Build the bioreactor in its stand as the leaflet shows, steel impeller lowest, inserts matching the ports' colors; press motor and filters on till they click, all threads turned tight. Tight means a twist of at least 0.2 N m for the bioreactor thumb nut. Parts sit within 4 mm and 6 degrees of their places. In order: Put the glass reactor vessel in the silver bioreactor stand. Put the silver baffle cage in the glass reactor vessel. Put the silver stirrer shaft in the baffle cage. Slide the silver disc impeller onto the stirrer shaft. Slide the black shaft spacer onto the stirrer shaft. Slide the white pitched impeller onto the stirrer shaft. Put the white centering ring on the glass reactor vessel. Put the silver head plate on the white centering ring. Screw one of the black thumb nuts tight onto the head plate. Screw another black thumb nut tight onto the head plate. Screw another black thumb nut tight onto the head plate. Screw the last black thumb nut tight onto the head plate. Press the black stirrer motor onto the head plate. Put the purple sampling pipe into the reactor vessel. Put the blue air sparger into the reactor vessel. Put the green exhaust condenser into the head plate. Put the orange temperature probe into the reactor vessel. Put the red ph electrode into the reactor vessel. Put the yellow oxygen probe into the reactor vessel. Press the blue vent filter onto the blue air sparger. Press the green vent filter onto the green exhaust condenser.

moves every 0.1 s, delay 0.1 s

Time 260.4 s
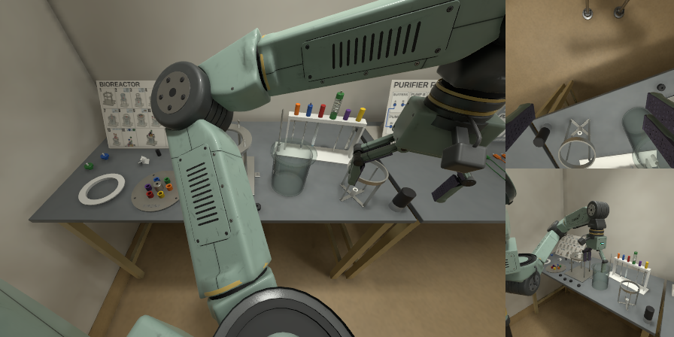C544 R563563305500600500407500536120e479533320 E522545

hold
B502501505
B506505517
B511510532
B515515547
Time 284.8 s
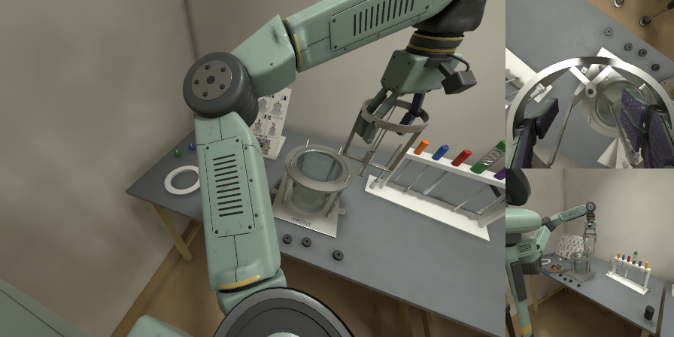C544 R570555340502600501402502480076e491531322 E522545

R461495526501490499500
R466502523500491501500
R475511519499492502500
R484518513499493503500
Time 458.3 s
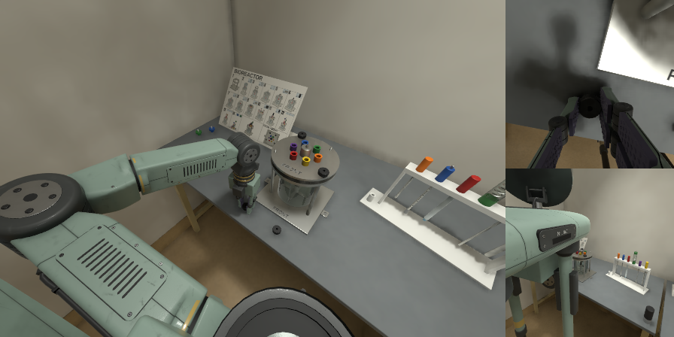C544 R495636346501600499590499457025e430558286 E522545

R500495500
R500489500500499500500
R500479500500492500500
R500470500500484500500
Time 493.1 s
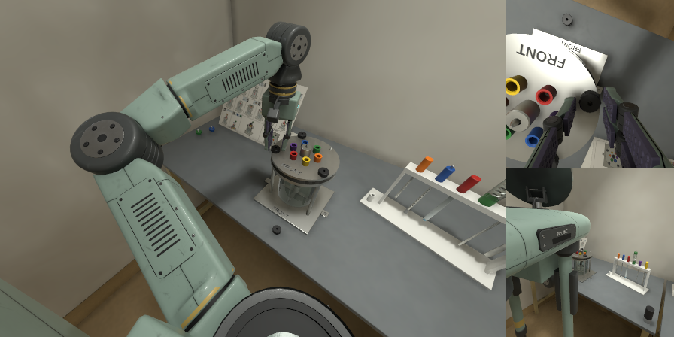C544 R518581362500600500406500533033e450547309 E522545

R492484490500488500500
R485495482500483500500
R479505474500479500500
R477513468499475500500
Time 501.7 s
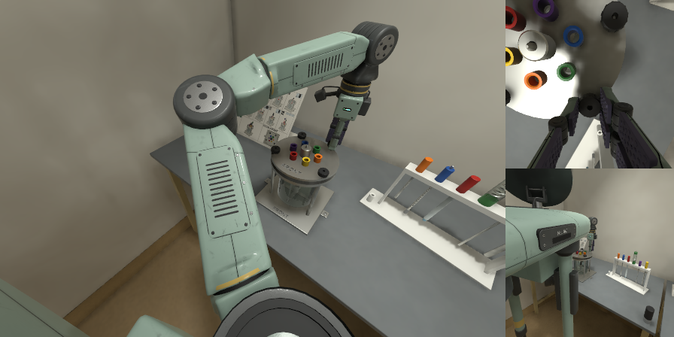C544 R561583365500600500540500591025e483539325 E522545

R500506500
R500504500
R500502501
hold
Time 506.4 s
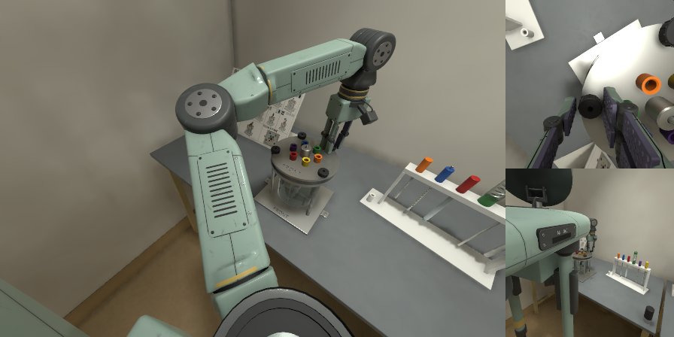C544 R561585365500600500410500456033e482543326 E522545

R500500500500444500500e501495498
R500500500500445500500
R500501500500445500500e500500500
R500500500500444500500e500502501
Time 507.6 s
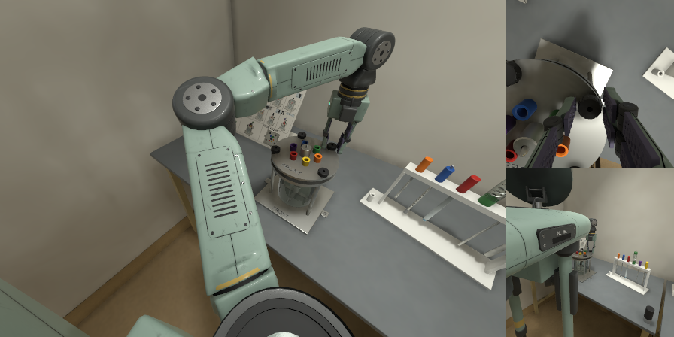C544 R561585365500600500599500483033e482540325 E522545

R500500500500445500500e500500500
R500500500500445500500e500498499
R500500500500444500500e500501500
R500500500500443500500
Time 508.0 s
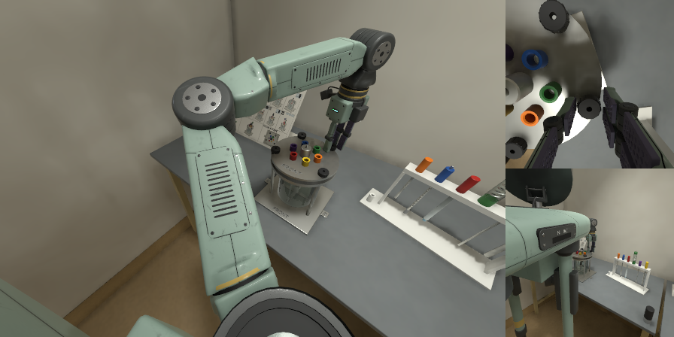C544 R561585365500600500585500552033e482540325 E522545

R500501500500444500500e500502501
R500500500500449500482
R500500500500466500500e500499500
R500499500500486500500
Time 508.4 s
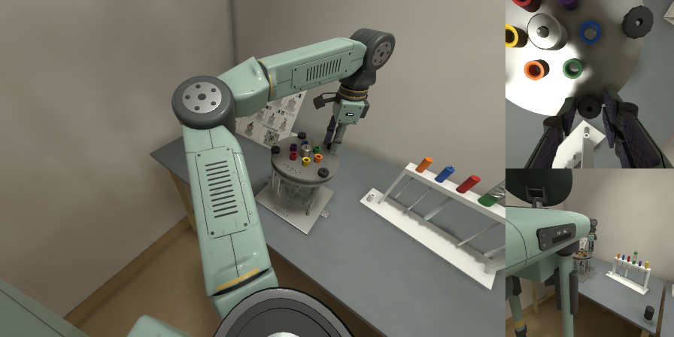C544 R561585365500600500513500599032e482540325 E522545

hold
hold
hold
hold
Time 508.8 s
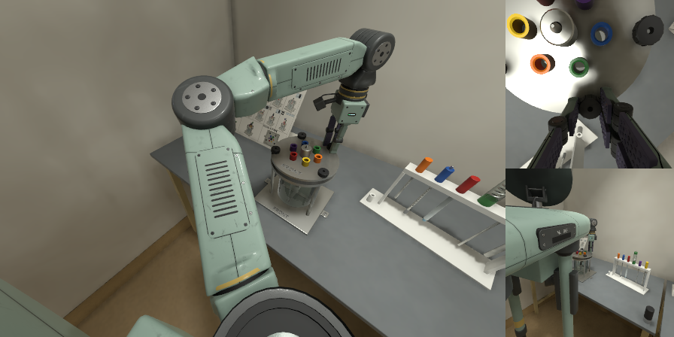C544 R561585365500600500506500600025e482539325 E522545

R500500501500523500500
R500500501500547500500
R501500501500555500500
R501500501500557500500
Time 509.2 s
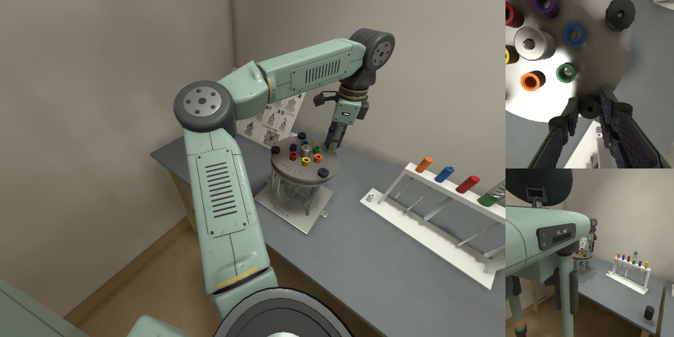C544 R561585365500600500548500588024e482542326 E522545

R501500501500557500500
R501500501500556500500
R501500501500557500500e502516506
R501500501500557500500e501508503
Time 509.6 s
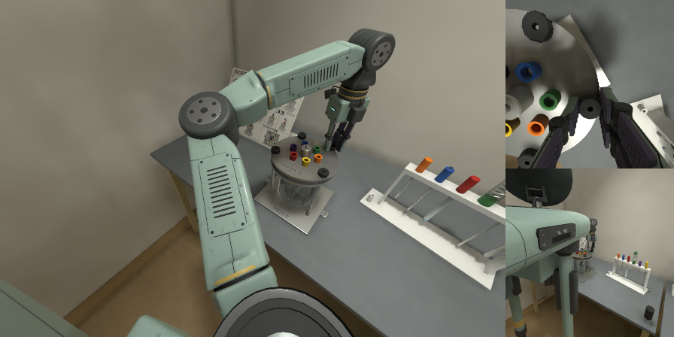C544 R561585365500600500597500523024e482547328 E522545

R501500500500557500500e500500500
R501500500500556500500
R501500500500556500500e500497499
R501500500500557500500
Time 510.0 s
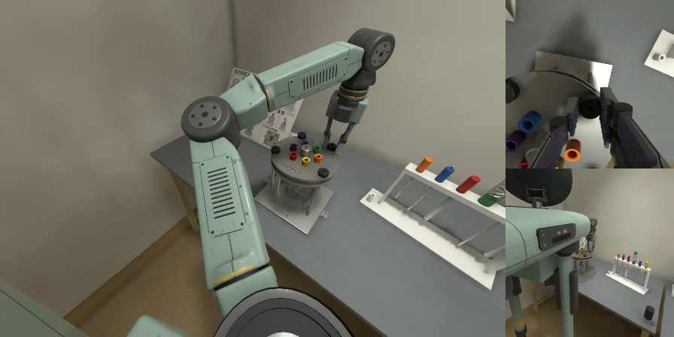C544 R561585365500600500582500443024e483550329 E522545

R501500500500556500500
R501500500500556500500e500497499
R501500500500556500500
R500500500500556500500
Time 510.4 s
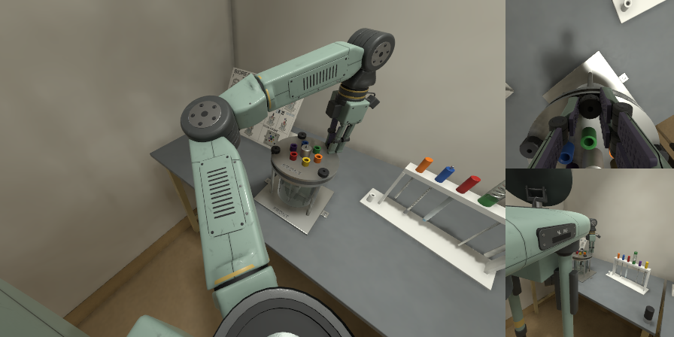C544 R561585365500600500512500401024e482549329 E522545

R500500500500556500500e500497499
R500500500500555500500
R500500500500555500500e501503501
R500500500500556501500e501497499
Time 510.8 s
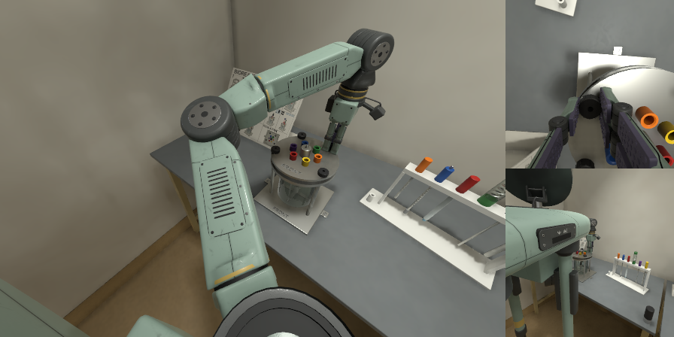C544 R561585365500600500435500424024e482550329 E522545

R500500500500555500500e500496499
R500500500500555500500
R500500500500556501500e501499500
R500500500500556500500e500497499
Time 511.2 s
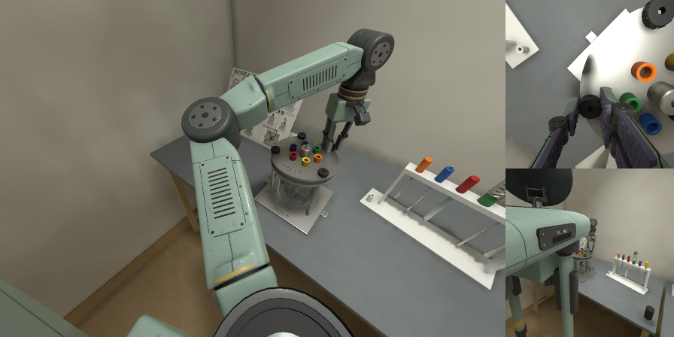C544 R561586365500600500400500498024e482550329 E522545

R500500500500555500500
R500500501500551500510
R500500501500534500509
R500500500501515500500
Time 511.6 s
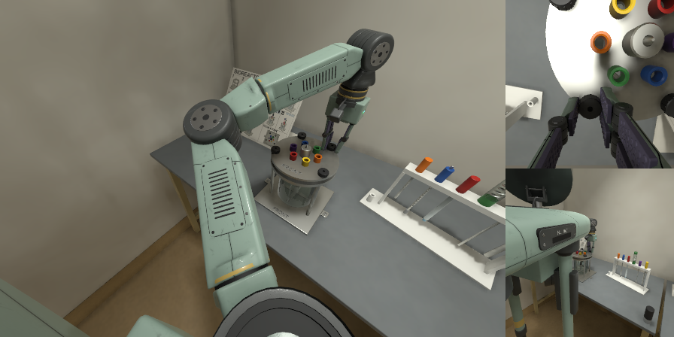C544 R561586365500600500427500568027e483552330 E522545

hold
R500500500500501500500
hold
hold
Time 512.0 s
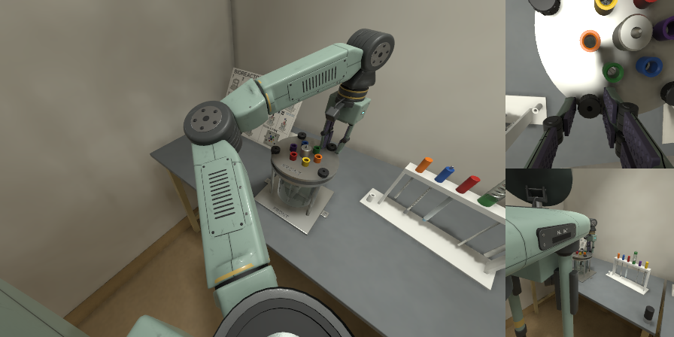C544 R561586365500600500432500574033e483552330 E522545

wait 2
R500500500500476500500
R500500500500453500500
R500500500500445500500
R500500500500446500500
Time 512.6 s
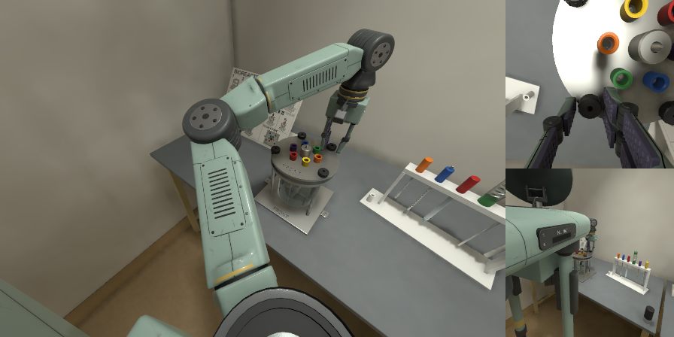C544 R561586365500600500411500546033e483550329 E522545

R500500500500445500500
R500500500500444500500
R499500500500444500500e498484492
R499500500500445500500
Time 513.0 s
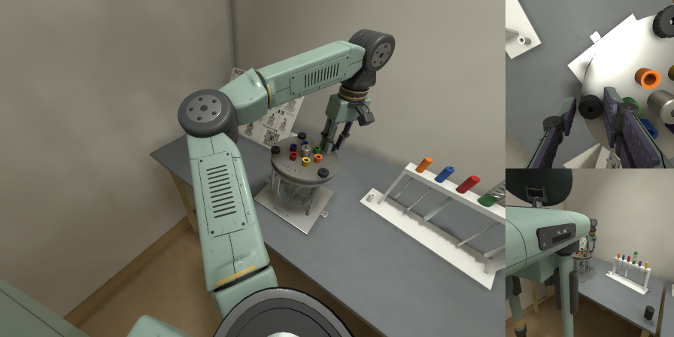C544 R561586365500600500406500465033e482545327 E522545

R500499500500444500500
R501499500500444499500e500498499
R500500500500445500500
R500501500500444500500e499503501
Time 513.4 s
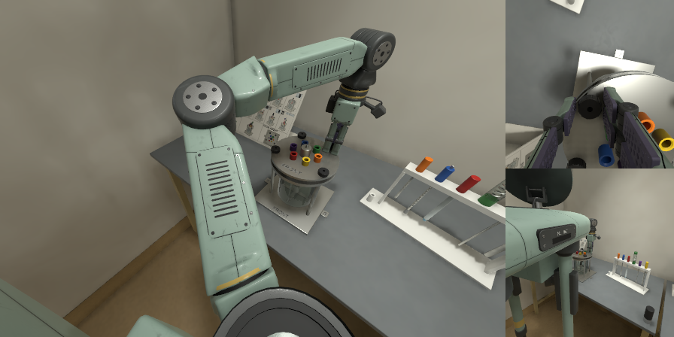C544 R561585365499600500453500412033e482540325 E522545

R500499500501444500500
R500500500500445500500e500501501
R500500500500445500500e500503502
R500501500500445500500e500500500
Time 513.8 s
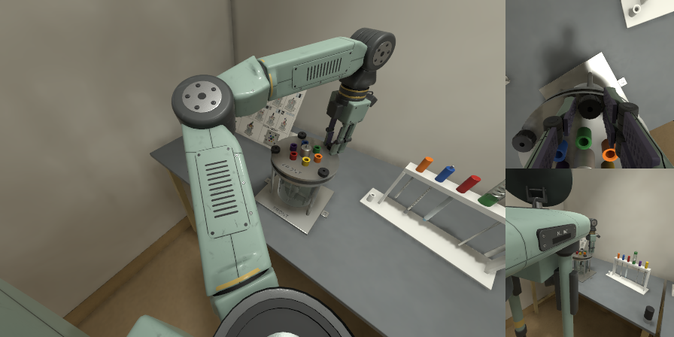C544 R561585365500600500544500410033e482540325 E522545

R500500500500445500500e500501500
R500499500500445500500
R500500500500445500500e500501501
R500500500500445500500e499502501
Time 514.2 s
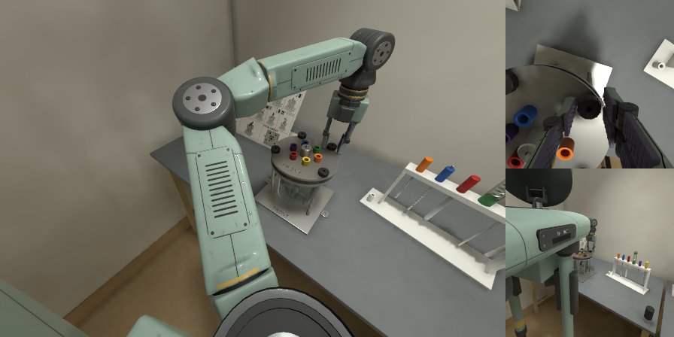C544 R561585365500600500596500473033e482539324 E522545

R500501500500445500500e500502501
R500500500500445500500e500500500
R500500500500445500500e500498499
R500500500500445500500e500501500
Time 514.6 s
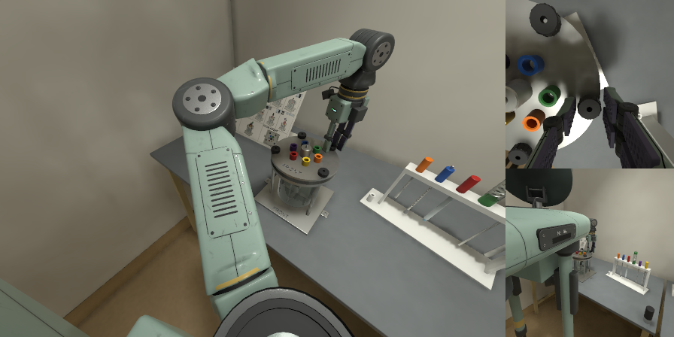C544 R561586365500600500585500553033e482540325 E522545

R500500500500444500500
R500500500500448500482
R500499500500465500500e501492497
R500500500500486500500
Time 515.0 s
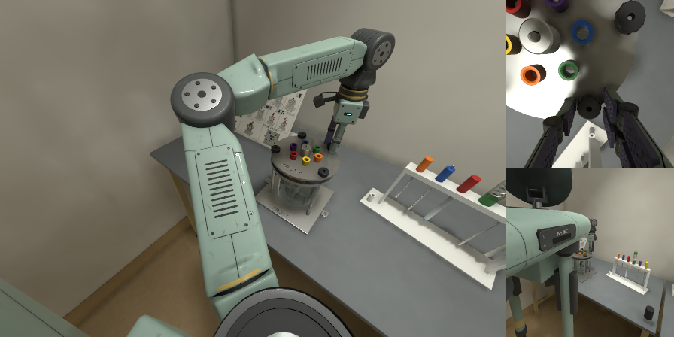C544 R561585365500600500519500598033e482537323 E522545

hold
hold
hold
hold
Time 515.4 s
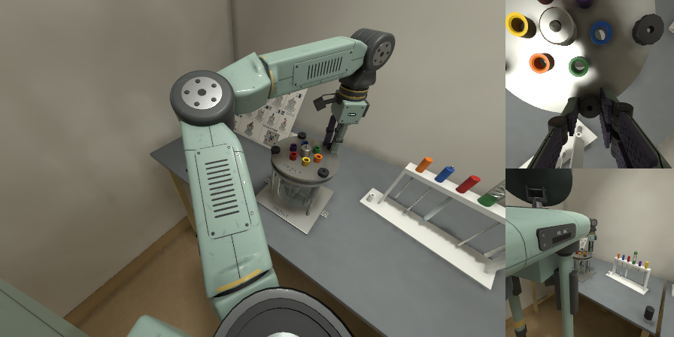C544 R561585365500600500506500600025e482537324 E522545

R500501500500523500500
R500501500500547500500
R500501500500556500500
R500501501500556500500
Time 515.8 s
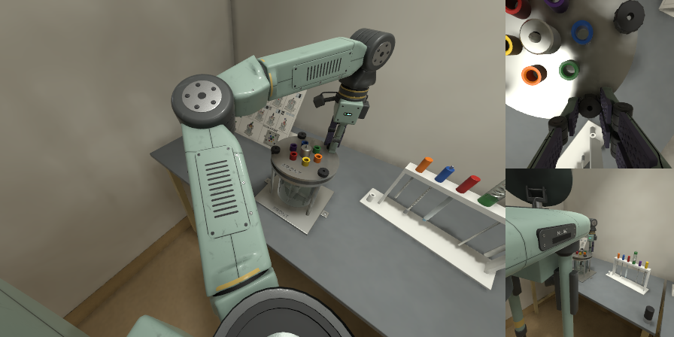C544 R561585365500600500539500592025e482540325 E522545

R500501501500556500500
R500501501500556500500
R500501501500557500500
R500501501500557500500
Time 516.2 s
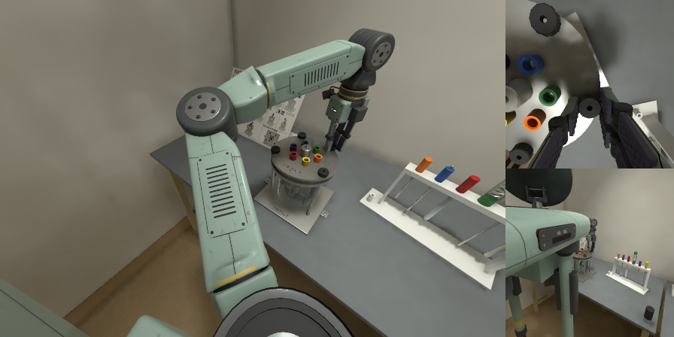C544 R561585365500600500594500534025e482545327 E522545

R500501501500556500500
R500501501500556500500e501502501
R501501501500556500500
R501501501500556500500e501499500
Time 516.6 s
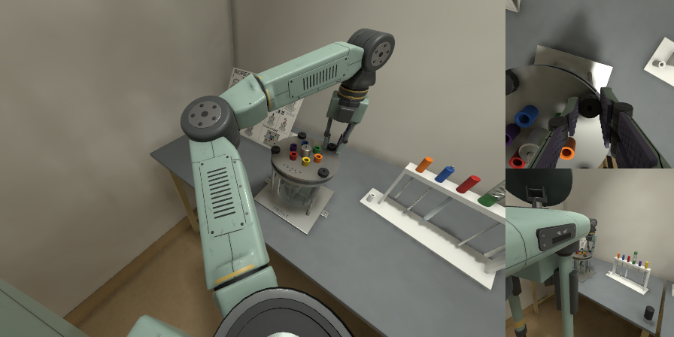C544 R561585365500600500588500452025e482549329 E522545

R501501501500556500500e500497499
R501501501500555500500
R501501501500556500500e501502501
R501501501500556500500e500498499
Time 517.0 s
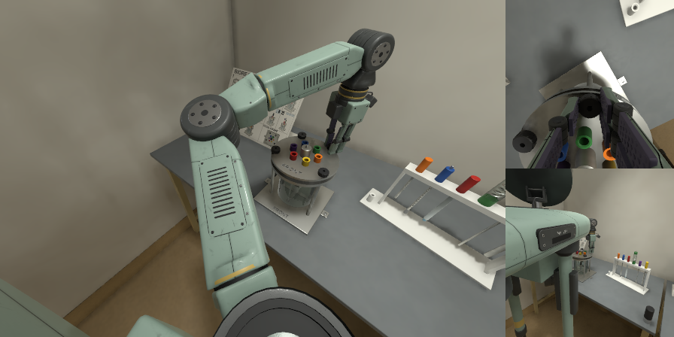C544 R561585365500600500523500403025e483549329 E522545

R501501500500555500500
R501501500500557500500e499501500
R501501500500557500500e500497499
R501501500500555500500
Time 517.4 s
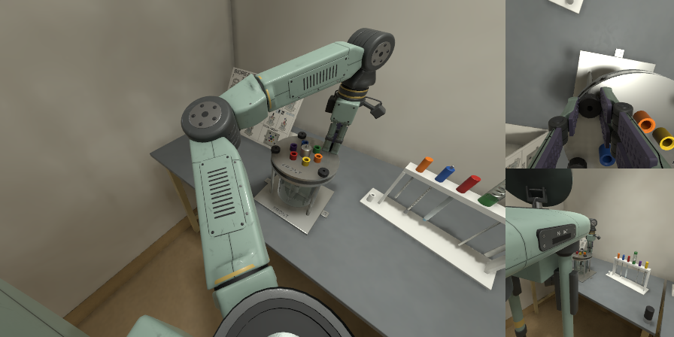C544 R561585365500600500443500418025e483549329 E522545

R501501500500555500500e500500500
R501501500500556500500e500497499
R501501500500555500500
R500501500500554500500e500501501
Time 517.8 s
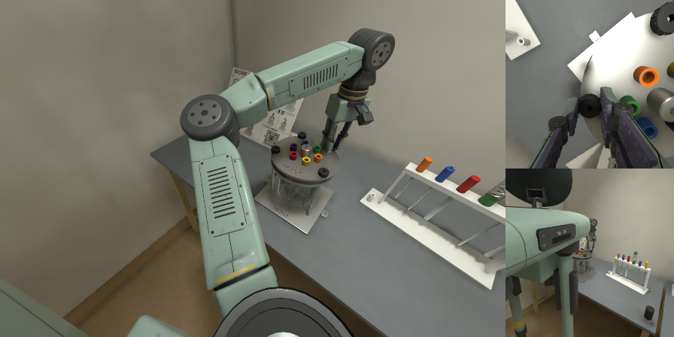C544 R561585365500600500401500488025e483549329 E522545

R500501500500555500500e499497499
R500501500500551500510
R500501500500534500508
R500500500500515500500
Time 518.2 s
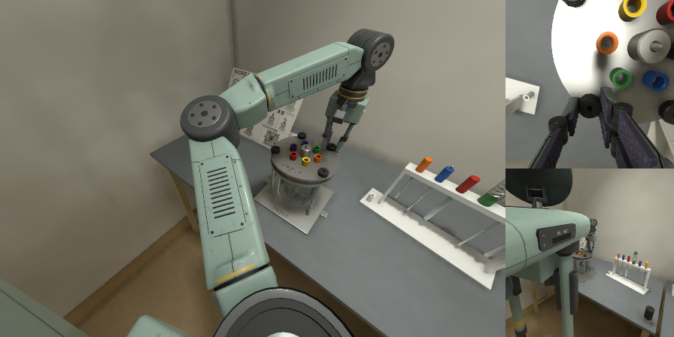C544 R561586365500600500417500556025e482550329 E522545

R500499499500504500500
hold
hold
hold
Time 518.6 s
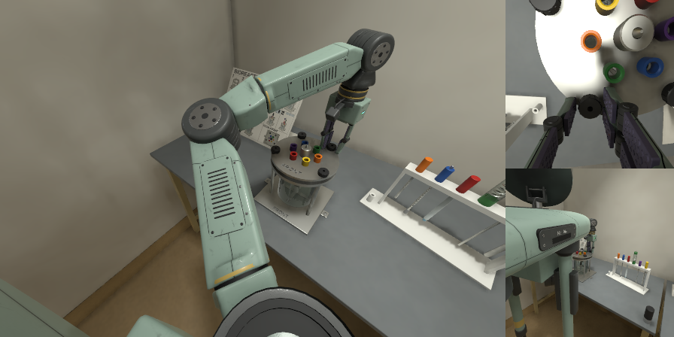C544 R561586365500600500432500573033e482551329 E522545

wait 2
R500500500500476500500
R500500500500453500500
R500500500500446500500
R500500500500444500500
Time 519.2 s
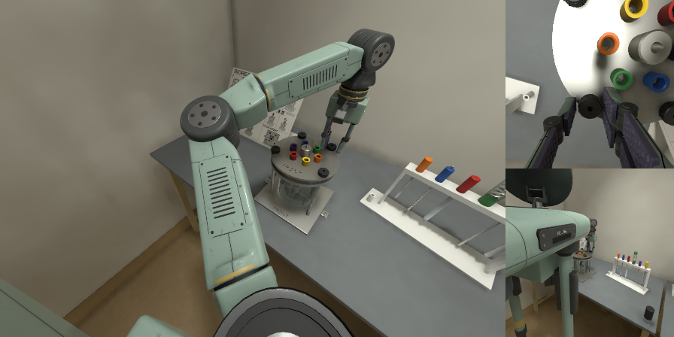C544 R561586365500600500411500546033e482549329 E522545

R500500500500444500500
R500500500500446500500e500484493
R500500500500445500500
R500500500500444500500e500492496
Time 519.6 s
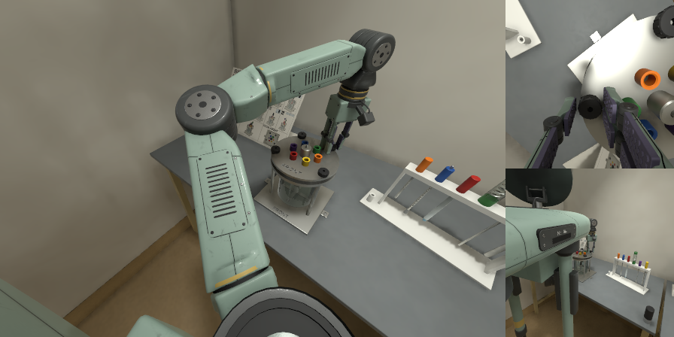C544 R561586365500600500406500465033e482543326 E522545

R500500501500444499500e498499499
R500500501500444499500e499498499
R500500500500445500500e500501501
R500500499500444500500
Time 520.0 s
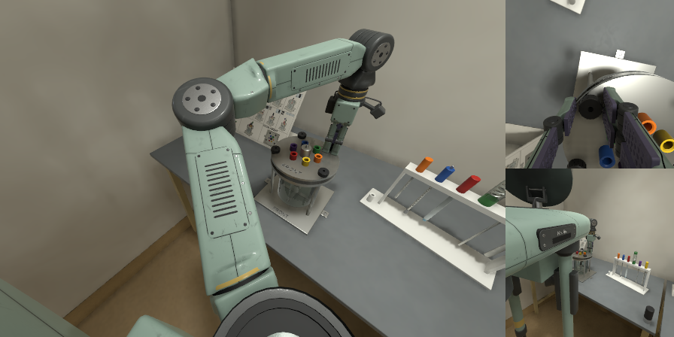C544 R561586365500600500463500407033e482540325 E522545

R500500500500445500500e500502501
R500499500500444500500
R500500500500444500500e500502501
R500500500500444500500e500502501
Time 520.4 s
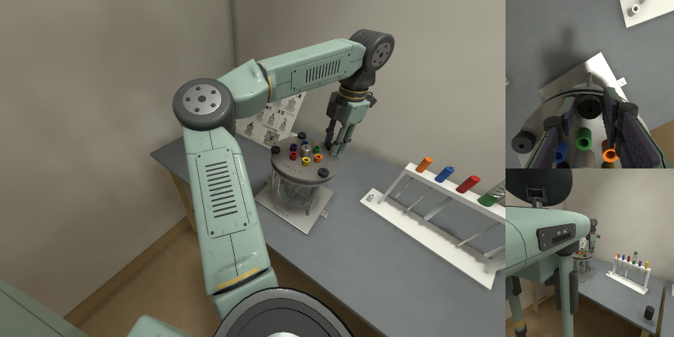C544 R561586365500600500544500410033e482540325 E522545

R500500500500445500500e500499499
R500500500500443500500e500501500
R500500500500445500500
R500500500500444500500e500501501
